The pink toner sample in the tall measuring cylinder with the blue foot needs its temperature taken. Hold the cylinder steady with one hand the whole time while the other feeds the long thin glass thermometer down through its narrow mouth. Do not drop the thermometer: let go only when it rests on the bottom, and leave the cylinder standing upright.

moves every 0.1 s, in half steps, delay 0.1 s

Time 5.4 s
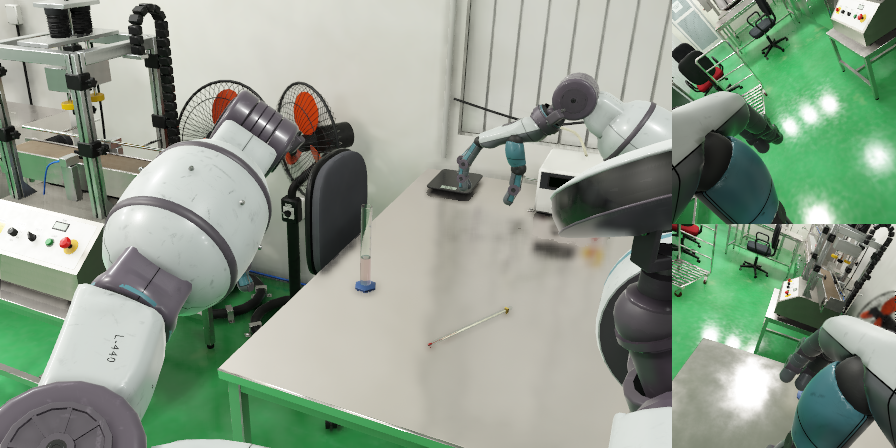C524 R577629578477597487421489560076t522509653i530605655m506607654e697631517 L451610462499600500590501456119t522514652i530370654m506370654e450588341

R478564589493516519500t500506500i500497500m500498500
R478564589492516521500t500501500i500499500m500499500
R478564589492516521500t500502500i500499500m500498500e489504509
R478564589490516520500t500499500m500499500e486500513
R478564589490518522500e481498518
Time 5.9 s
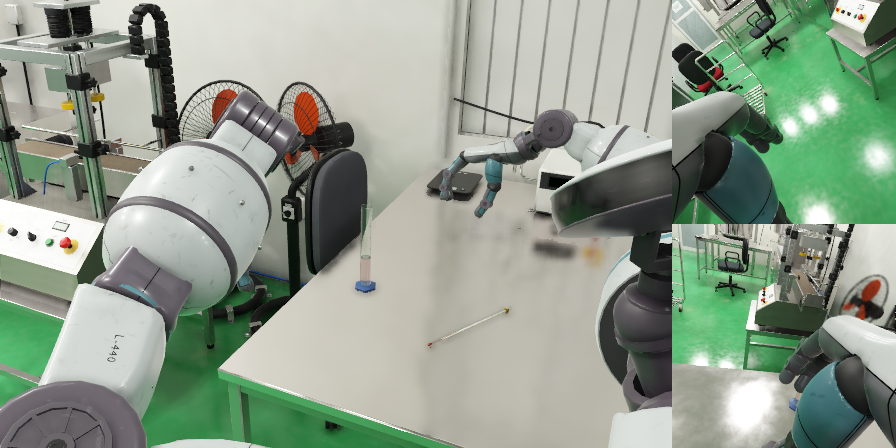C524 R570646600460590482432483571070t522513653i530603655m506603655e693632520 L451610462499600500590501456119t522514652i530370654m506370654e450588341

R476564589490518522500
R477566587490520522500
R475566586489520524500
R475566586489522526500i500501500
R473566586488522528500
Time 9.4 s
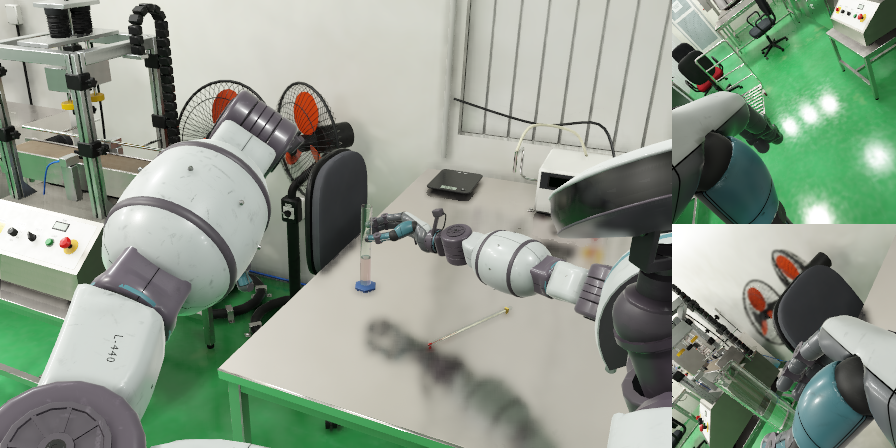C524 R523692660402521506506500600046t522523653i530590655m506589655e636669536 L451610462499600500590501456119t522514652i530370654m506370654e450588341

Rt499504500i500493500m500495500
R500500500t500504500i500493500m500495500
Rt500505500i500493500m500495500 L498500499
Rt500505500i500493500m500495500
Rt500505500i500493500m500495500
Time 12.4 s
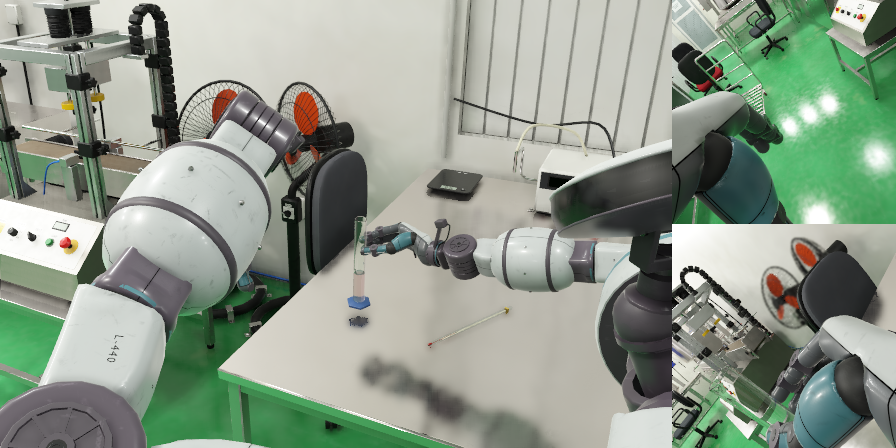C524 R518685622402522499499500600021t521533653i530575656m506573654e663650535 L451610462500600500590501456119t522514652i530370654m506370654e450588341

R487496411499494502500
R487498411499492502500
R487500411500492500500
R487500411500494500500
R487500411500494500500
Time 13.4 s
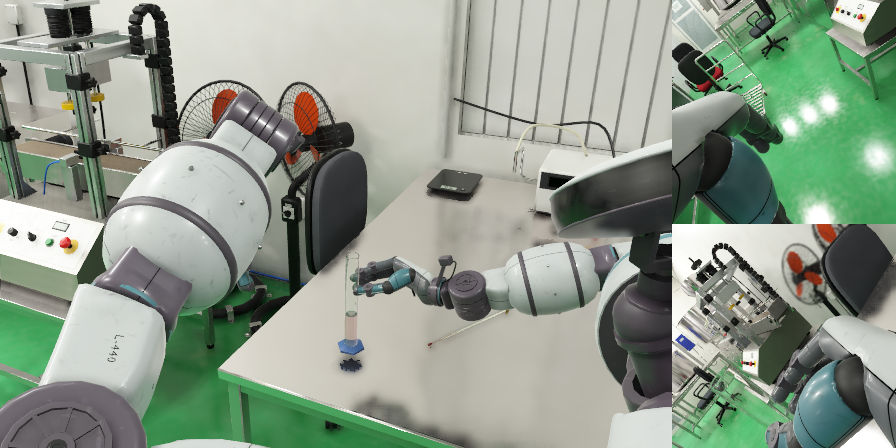C524 R512687575403521491490500600021t521533653i530575656m506573654e672643533 L451609462499600500590501456119t522514652i530370654m506370654e450588341

R491518427500494500500
R493520450
R494520469499496502500
R497516487
R501506496 L500500500
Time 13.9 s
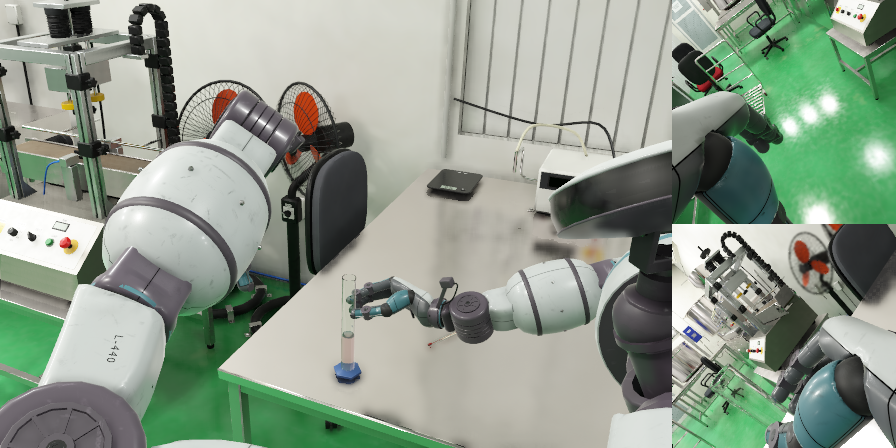C524 R510692563403521487487500599021t521533653i530575656m506573654e673648531 L451610462499600500590501456119t522514652i530370654m506370654e450589341

hold
hold
hold
hold
R500500500
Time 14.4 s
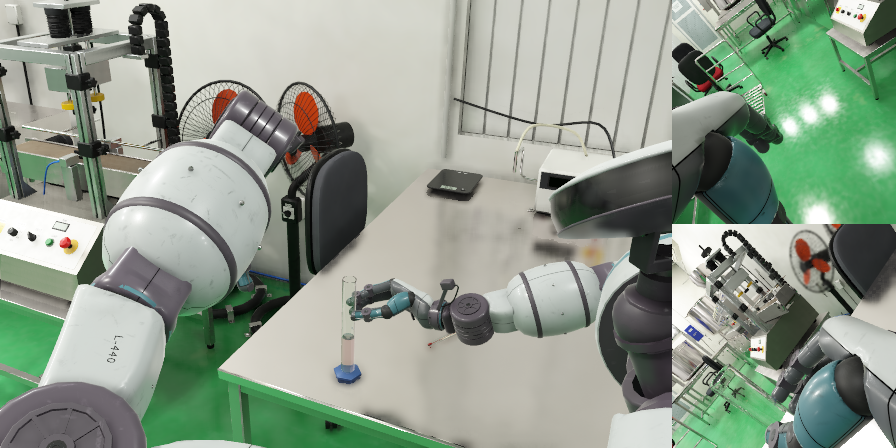C524 R510692563403521487487500599021t521533653i530575656m506573654e673648531 L451610462499600500590501456119t522514652i530370654m506370654e450589341

R500502500i499489496m500499500
R500506500
R500506500
R500508500
R500498500
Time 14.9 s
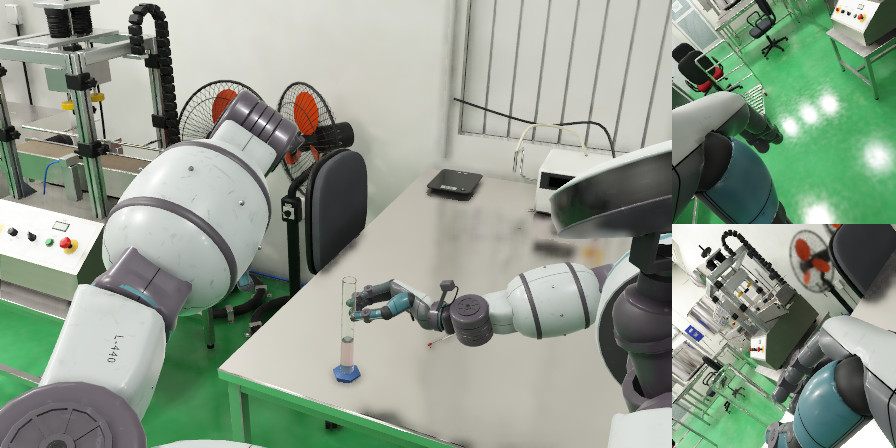C524 R510693563403520487487500599021t522533653i530575655m506573654e673650530 L451610462499600500590501456119t522514652i530370654m506370654e450589341

hold
R500496500t499505499i500497499m500498499
Rt498503500m500497499
Ri500499500
Rt499502500i500498500m500498500
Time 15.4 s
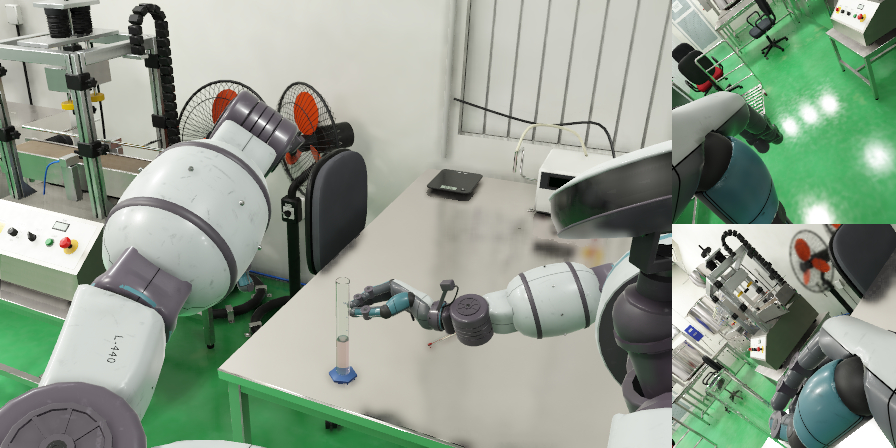C524 R510692563403521487487500599001t522546651i530564652m506569653e673649530 L451610462499600500590501456119t522514652i530370654m506370654e450589341

R500502500t500502500m500498500
Rt499495503i500505503m500500502
R500502500t499498503i500502503m500498502
R500502500t499501502i500500502m500497501
Rt500506500i500497500m500496500
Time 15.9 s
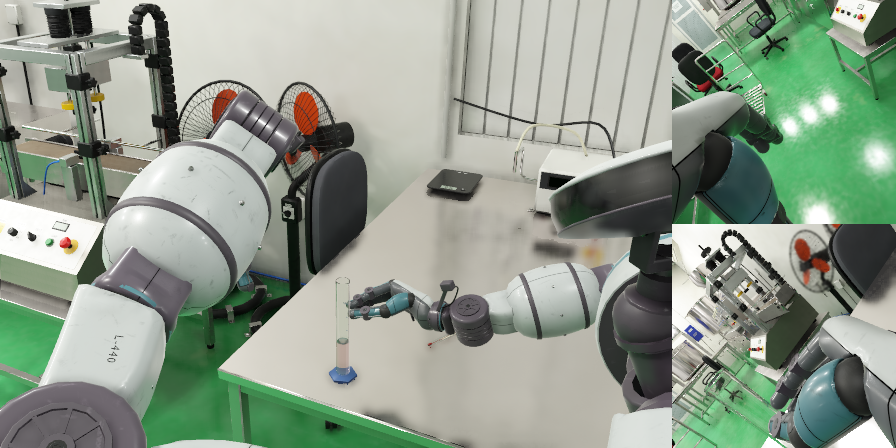C524 R510693563403521487487500599003t521544654i530566655m506567655e673649530 L451610462499600500590501456119t522514652i530370654m506370654e450589341

Rt500507500
Rt500502499i500498499
R510500501t501506498i500495498m500498499
R526500503t501506498m500498499
R546498504t501506498e542498474
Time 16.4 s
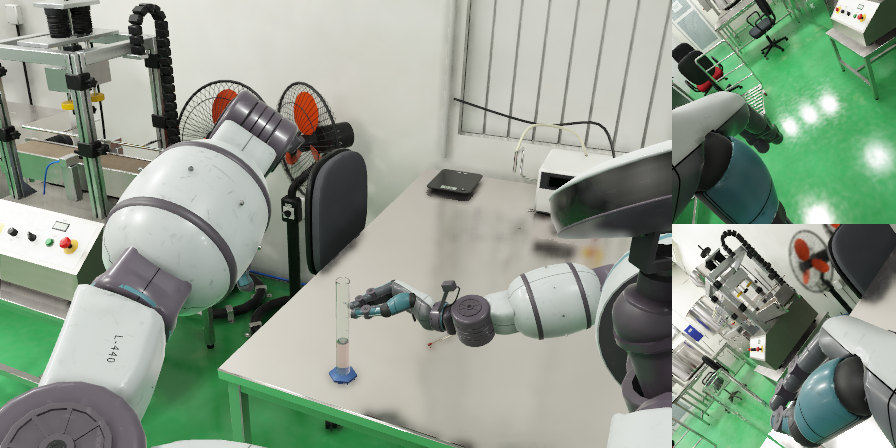C524 R513693563403521487487500599000t521549653i530564654m506563654e675649529 L451610462499600500590501456119t522514652i530370654m506370654e450589341

R564494507t501506498i500495498m500499499e561506457
R578488509t501507498m500499499e574512441
R586482511t501508498i500494498e578512432
R586478513t501506498i499495498e574502435
R576474510500500500500t500502500i499498500m500501501e564498441
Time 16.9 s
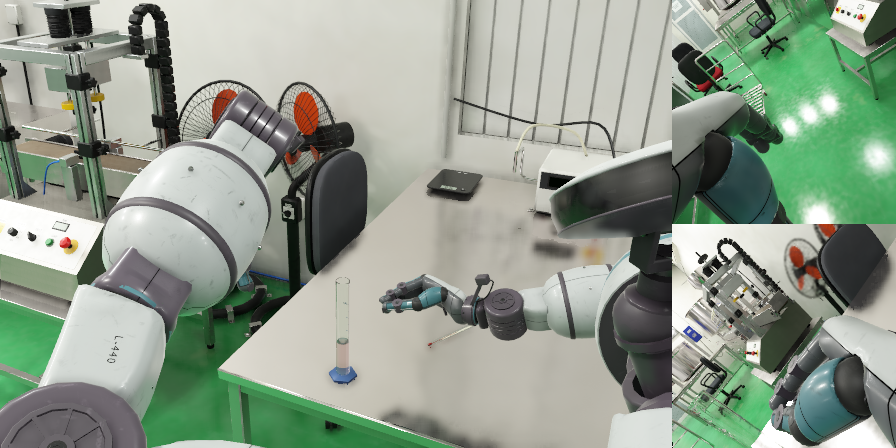C524 R533689566403521487487500599000t521550653i530564654m506562653e693649515 L451610462500600500590501456119t522514652i530370654m506370654e450589341

R554478506t500501500
R526490503t500501499i500498499
hold
R498500501t501503499
hold
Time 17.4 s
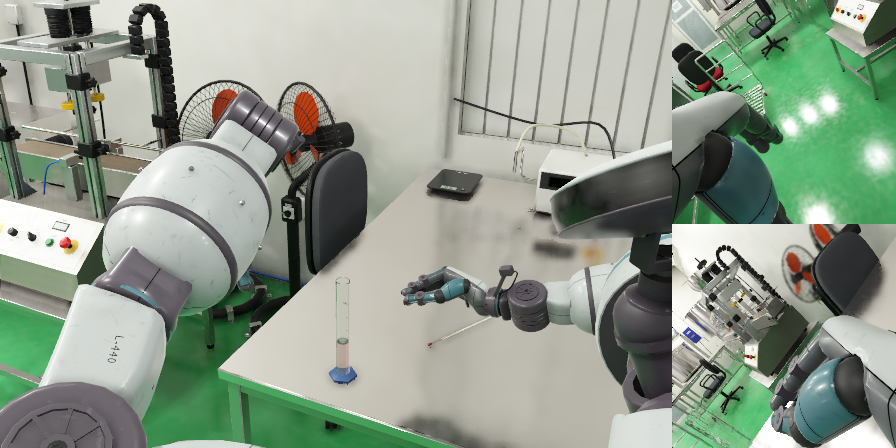C524 R540686567403521487487500599000t521549653i530564654m506563654e699649509 L451610462499600500590501456119t522514652i530370654m506370654e450589341

Rt500501500i500501500
Rt500489503i500516504m500496496
Rt501474504i500537504m502485472
Rt501452502i495547501m502487451
Rt502457499i494540497m502499451
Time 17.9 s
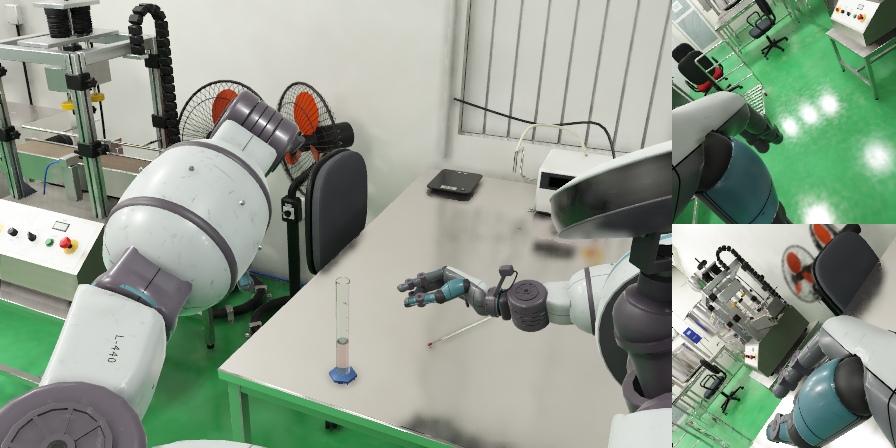C524 R540686567403521487487500599033t521522657i529601659m508548622e699649509 L451610462499600500590501456119t522514652i530370654m506370654e450589341

Rt500468496i493529494
Rt499481496m500504490
Rt499490497m500501497
Rm500501498
hold
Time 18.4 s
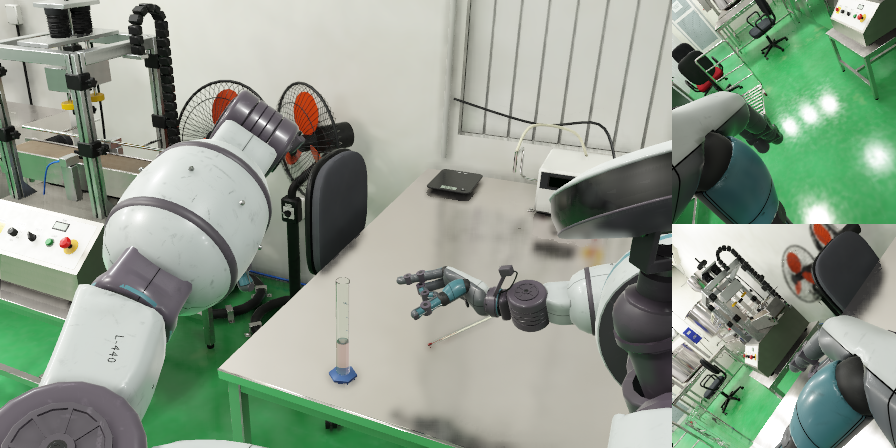C524 R540686567403521487487500599084t521487652i522628653m509554593e699649509 L451610462499600500590501456119t522514652i530370654m506370654e450589341

Rt500503501i500499500
R515504512501500496500t500508501i500496501 L504516516503502497500t500497501i500503501m500504500
R537510533505498491500t500511501i500494501 L510540540509504490500t500493501i500507501m500507500
R557516551506494485500t500512500i500494499 L516562562514506485500t500490501i500510501m500510500
R567518559507494481500t499511500i499494499 L518570573519506484500t500490500i500510500m500510500
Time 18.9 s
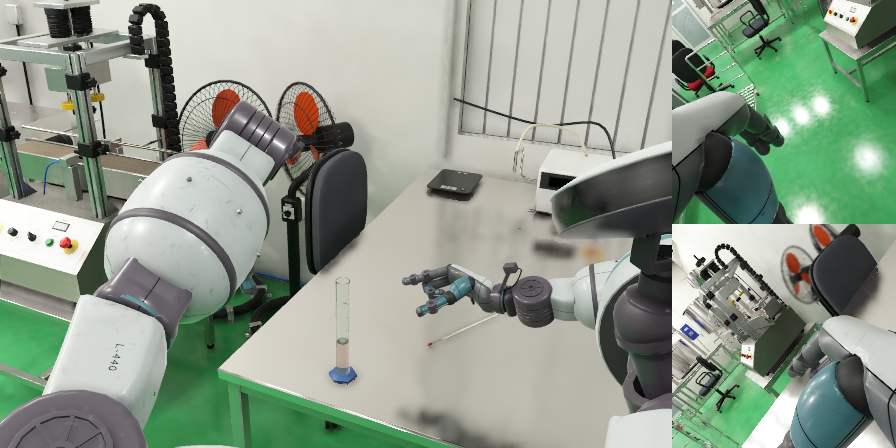C524 R547688572405527486485498599067t522499653i522618656m509554593e701646508 L453617469506600506588498453108t522506653i530379655m506377654e449595345

R571520561508494479500t500510500i500494498 L519574576519506484500t500490500i500509500m500511500e496564532
R571520559508494479500t500510500i500494499 L519574574519508482500t500490500i500509500m500511500e498564531
R571518559508494479500t501509496i500492500 L521574574522508481500t500490500i500510500m500511500e500570525
R571520561508494479500t501510489i499491496 L519574576524508482500t500495500i500509500m500505500e501578525
R569522560508494477500t502510484i501490489 L519576576524508482500t500496500i500503500m500505500e504582524
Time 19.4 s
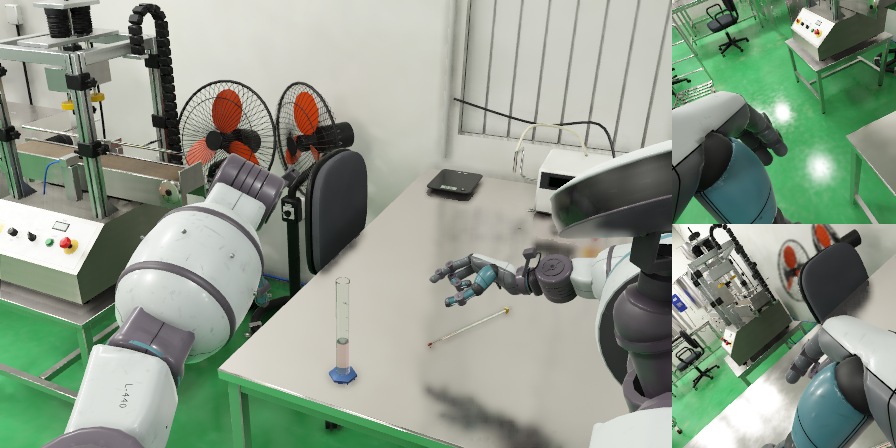C524 R568695590413547483478495597040t523518646i521602652m509554593e705641505 L460638492524594523583492446077t522491653i530395655m506393654e449613353

R569522560509494475500i502490485 L519576576524508480500t500496500i500502500e508584525
R567522559511494476500t501506491i503491486 L521574574525508478500t500494500i500503500e512586526
R567524559511492476500t500507495i502492492 L521576574525508478500t499500500i500501500e516590525
R567526558509492473500t500508497i501491497 L521578574527508476500t500498500i500501500m500501500e519594522
R567524559510492472500t500509499i501494499 L521576574529510477500t500501500
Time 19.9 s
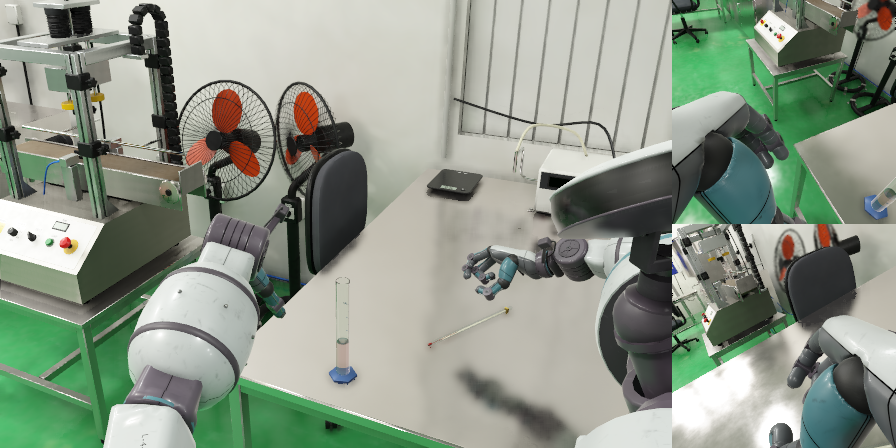C524 R585701603426564482470492595023t524528633i525588636m509555593e705637507 L465655510543583537577488438070t521488653i530397655m506396654e452635361

R563528557510492470500i501495500e487470524 L520576572529510477500
R560526554512492470500t500502500i500496500e484468527 L520572570528510474500
R557528551512492470500e482470528 L520568565528508474500
R553528548512492470500t501500500i500499500e480472530 L521564562530508475500
R548528544513492468500t500499499i500498499 L520562557530508475500
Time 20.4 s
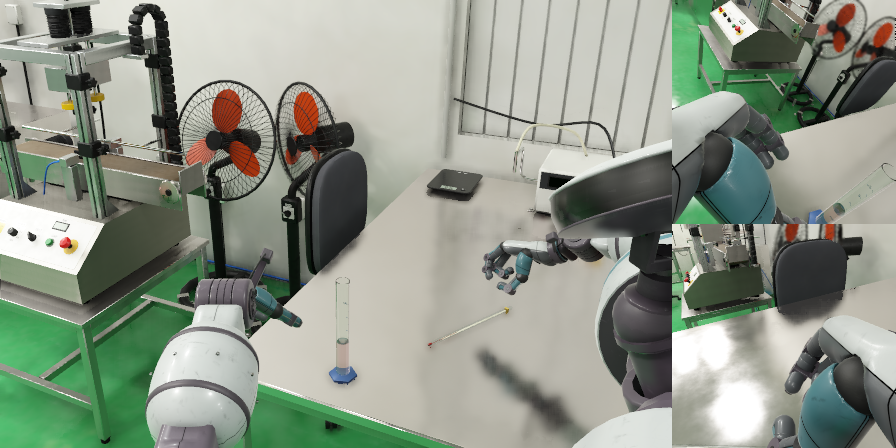C524 R601709617446583485461492592015t524533633i526582635m509554593e701631513 L472672529563560549568488427070t521488653i530397655m506397654e461657369

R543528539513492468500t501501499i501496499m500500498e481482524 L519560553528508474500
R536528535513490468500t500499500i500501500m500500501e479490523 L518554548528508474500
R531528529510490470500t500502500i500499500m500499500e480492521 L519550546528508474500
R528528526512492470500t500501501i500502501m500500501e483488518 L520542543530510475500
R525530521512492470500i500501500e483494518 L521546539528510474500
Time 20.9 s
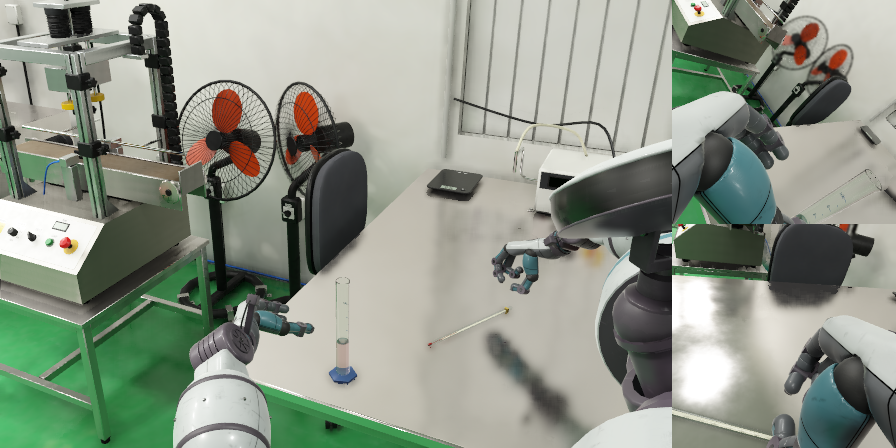C524 R612718626472596491451494587013t524534633i526580635m509554593e696628519 L477684542579532553558492419070t521488653i530397655m506397654e477679380

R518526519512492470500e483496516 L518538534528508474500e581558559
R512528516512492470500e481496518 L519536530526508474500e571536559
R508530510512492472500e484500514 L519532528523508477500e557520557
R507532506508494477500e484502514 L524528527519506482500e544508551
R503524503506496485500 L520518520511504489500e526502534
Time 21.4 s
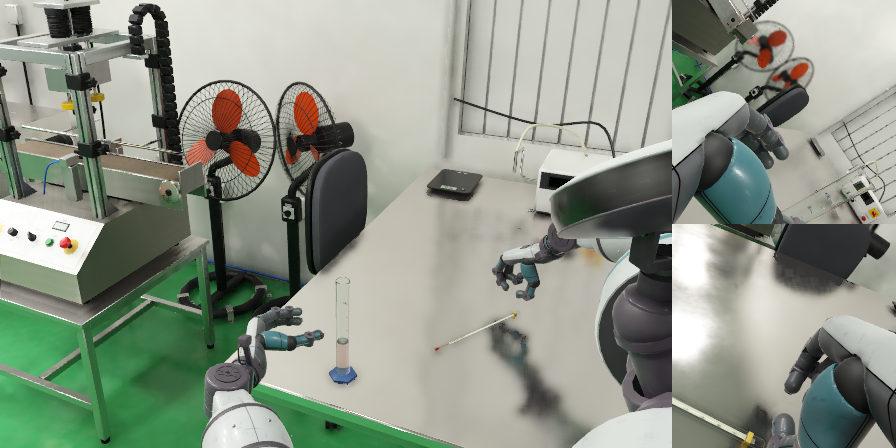C524 R617726630497600499444499583013t524535633i526581635m509554593e692628523 L483692550587503550550499413070t521488653i530397655m506397654e494688396

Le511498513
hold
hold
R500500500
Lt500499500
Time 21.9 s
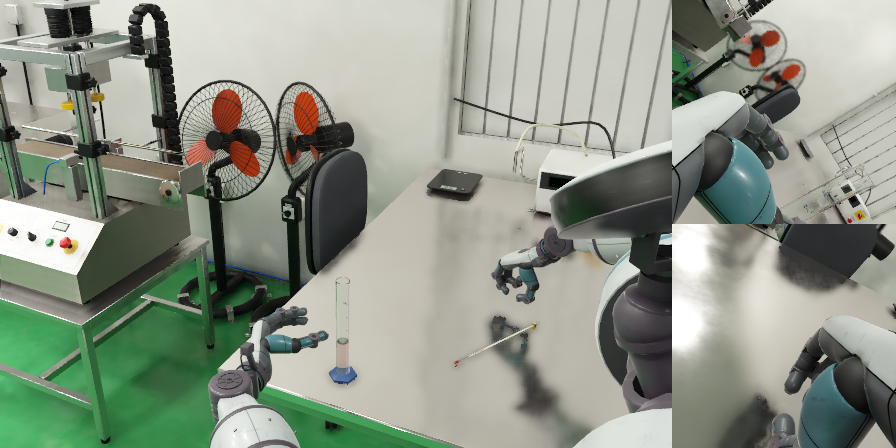C524 R617727630500600500444499583013t524535633i526581635m509554593e691627523 L484692550587500549549500413070t521488653i530397655m506397654e496687397

R506500493 L517500513t500496500i500503500m500504500e501496504
R516496479 L540498529502500501500t500495500i500504500m500505500e501490513
R525496467 L559496541t500495500i500504500m500505500e501484521
R531496461 L565500542t500496500i500505500m500505500e503484521
R532500459498500499500 L560502537t500496500i500505500m500505500e504484518
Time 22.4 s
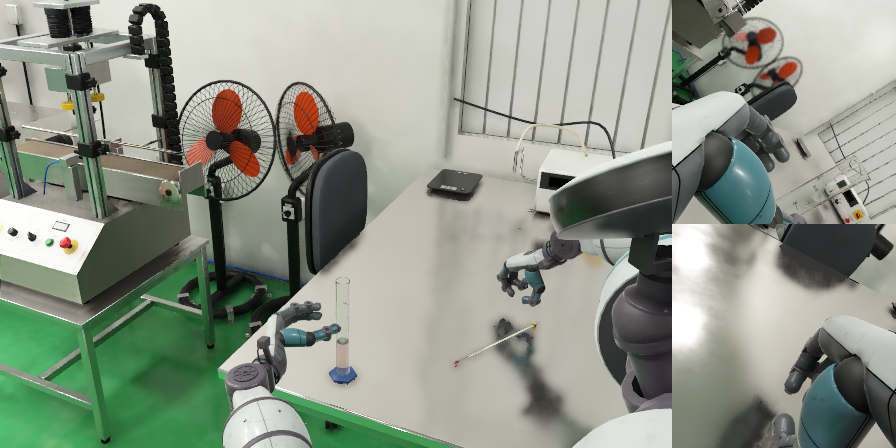C524 R622726623500600501444499583013t524535633i526581635m509554593e697628518 L496692559587500549549500413057t522481653i530403655m506404655e496685401

R529502460e537526456 L552500531t500496500i500506500m500505500e502488515
R526502464e535534456 L534500520t500496500i500506500m500505500e500490508
R525504467 L514502508t500496500i500506500m500505500e499496502
R519504474 L501500502500498500500t500496500i500506500m500505500e499498498
R515504477 L498500499t500496500i500506500m500505500e501500498
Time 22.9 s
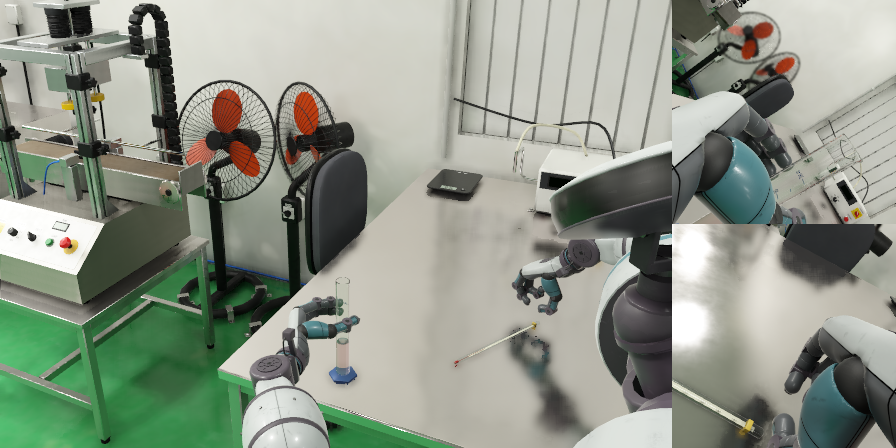C524 R628727615500600500443500582013t524535633i526581635m509554593e705633508 L502692562587500549549500413044t522476653i530412655m506411655e496683404

R510504484 Lt499496500i500506500m500505500e501500498
Lt499496500i500506500m500505500
Lt500495500i500507500m500505500
Lt500495500i500507500m500505500
L500500500t500495500i500507500m500505500
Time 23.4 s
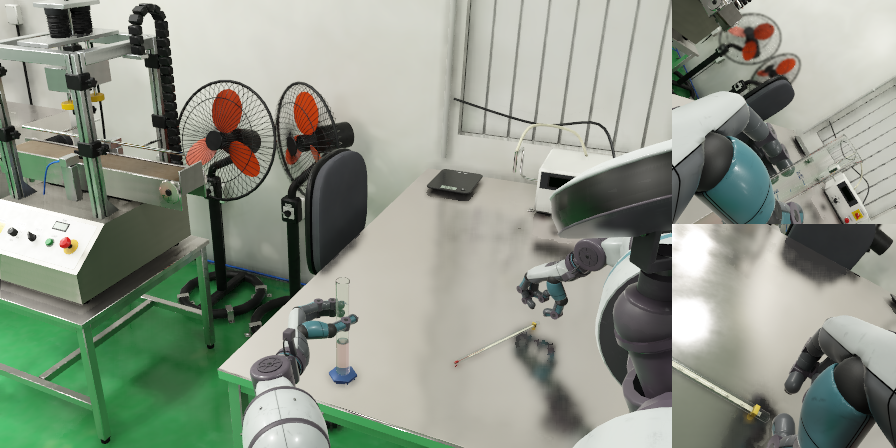C524 R630728613500600500443500582013t524535633i526581635m509554593e707633506 L502692562587500550550500413027t521469653i530423655m506420655e496683404

R500498500 Lt500495500i500507500m500505500
R491502487 Lt500500499i500502499m500505500
R475506470 Lm500505500
R468514464501500498500 Lt500493498i500506498m500500499
R473522470 Lt501487498i500509498m500500499
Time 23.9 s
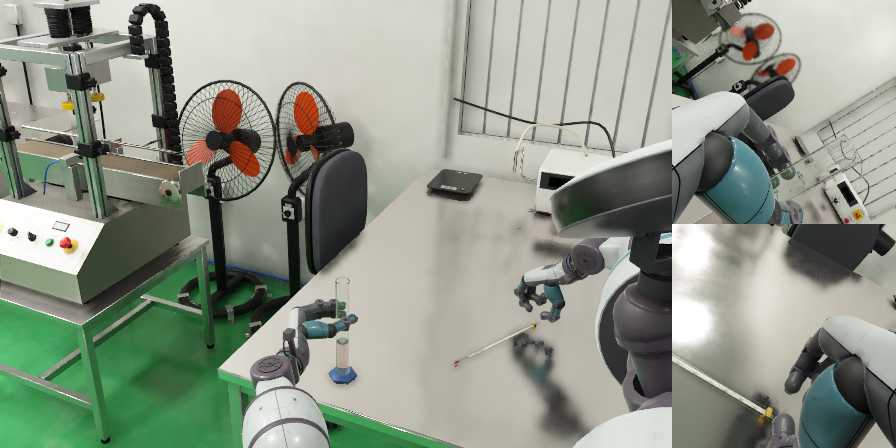C524 R625729608501600500443500582013t524535633i526581635m509554593e707633505 L502692562587500550550500413024t521469653i530426655m506424654e496683404

R484522481 Lt501483497i500511497m500502498
Lt501485498
Lt501487498
hold
Lt501488497
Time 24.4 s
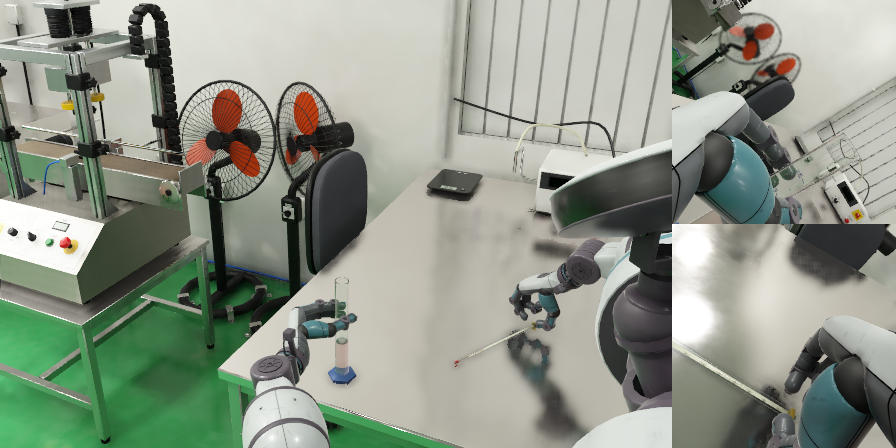C524 R624732606501600500443500582013t524535633i526581635m509554593e707634505 L502692562587500550550500413021t521467653i530426655m506424654e496683403

Lt500494499i500505499m500501500
Lt500499500i500499500m500499500
Lt500501500
hold
Lt500501500i500499500m500499500
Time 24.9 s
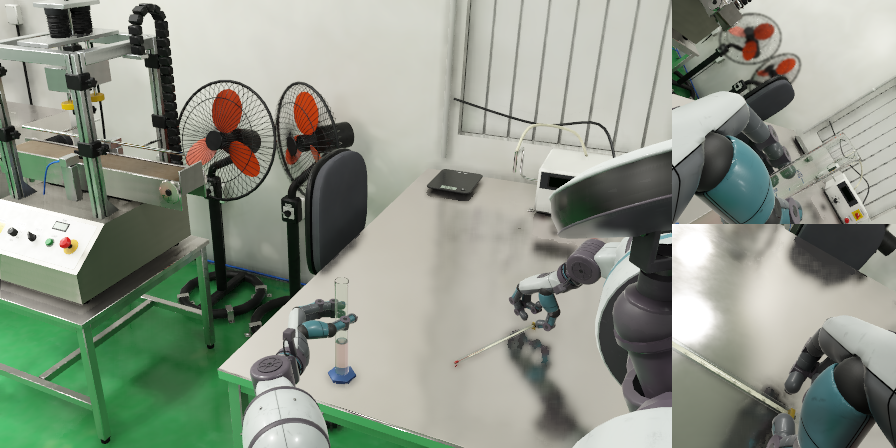C524 R624732606501600500443500582013t524535633i526581635m509554593e707634505 L502692562587500550550500413025t521468654i530424655m506423654e496683404

Lt500501500m500498500
Lt500505500i500494500m500494500
Lt500504500i500492499m500494500
Lt500502499m500495500
Lt500498499
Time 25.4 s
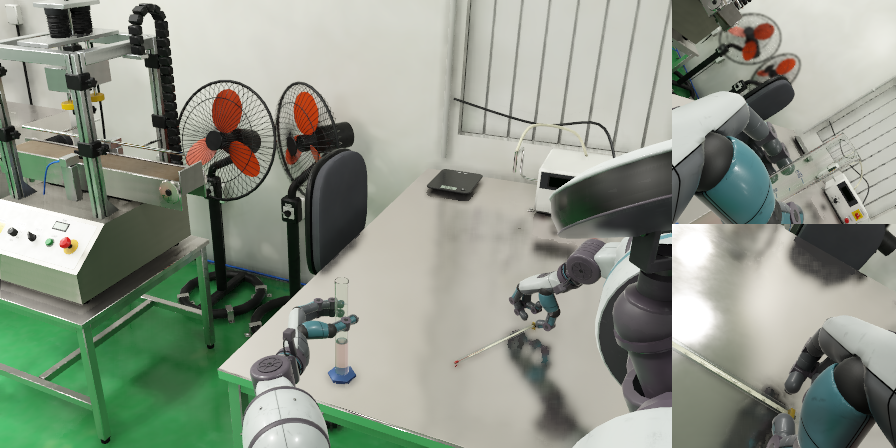C524 R624732606501600500443500582013t524535633i526581635m509554593e707634505 L502692562587500550550500413036t521472653i530416655m506416654e496683404

Lt500497500
hold
Lt500498500
hold
L496500499
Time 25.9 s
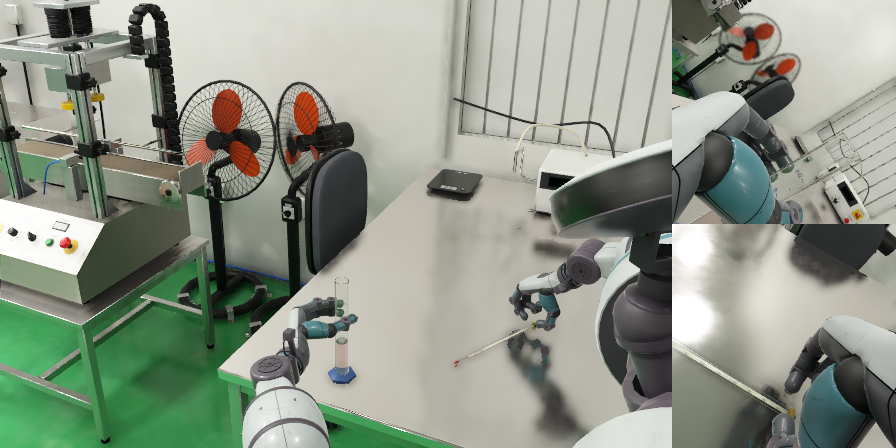C524 R624732606501600500443500582013t524535633i526581635m509554593e707634505 L502692562587500550550500413033t521469653i530415654m506415654e496683404

L491500495
L489500495
L493500496
Le492494498
hold
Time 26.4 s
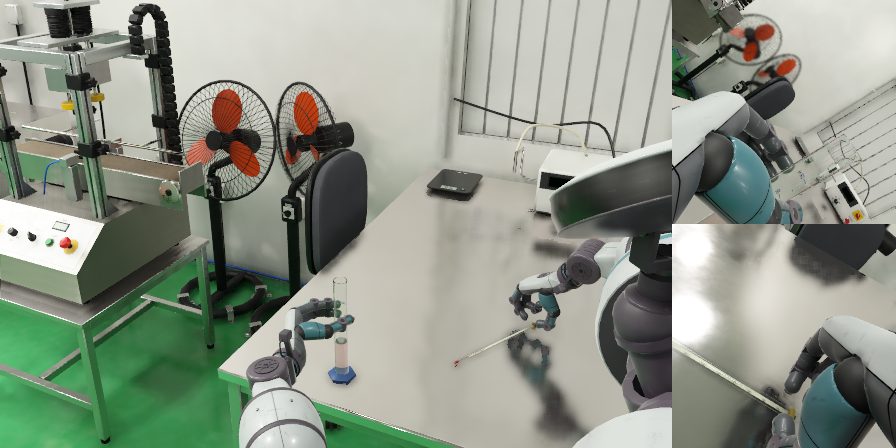C524 R624732606501600500443500582013t524535633i526581635m509554593e707634505 L500692561587500550550500413033t521469653i530415654m506415654e495682403

hold
hold
hold
Lt500497500i500503500m500503500
Lt500496500i500505500m500505500
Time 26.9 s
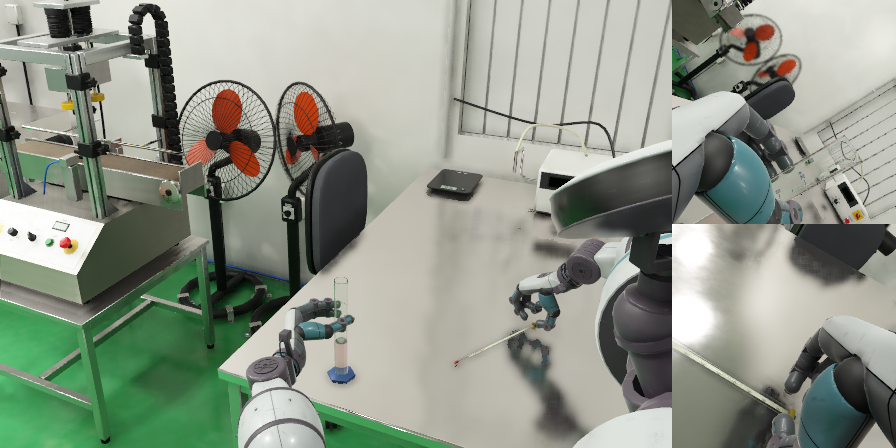C524 R624732606501600500443500582013t524535633i526581635m509554593e707634505 L500692561587500550550500413032t521469653i530416655m506416654e495682403

Lt500496500
Lt500501500i500505500m500501500
Lt500496499i500501499
Lt501491498i499503499m500502499
Lt501487497i499505498m500503499
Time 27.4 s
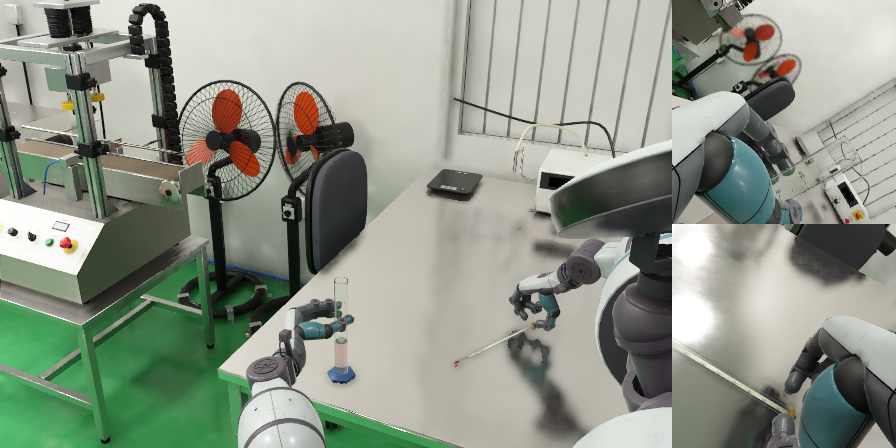C524 R624732606501600500443500582013t524535633i526581635m509554593e707634505 L500692561587500550550500413028t521467653i530419654m506419654e495682403

Li500506499
Li500507499m500504499
Li500507498
hold
hold
